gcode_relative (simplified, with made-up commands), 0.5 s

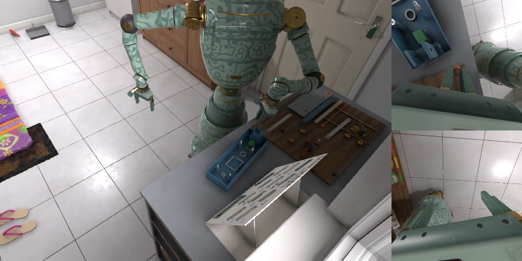R 102 -523 682, 0 0 -100, -56 -83 0, 110. L 408 91 878, 4 -26 -97, -98 -17 0, 16. Base. Camera 1336 -242 1798, -68 2 -73, 0 100 3

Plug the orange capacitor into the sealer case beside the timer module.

T2 G91 G1 X94.9 Y-56.7 Z27.0 A0.2 B-0.3 C-3.4 S0.0
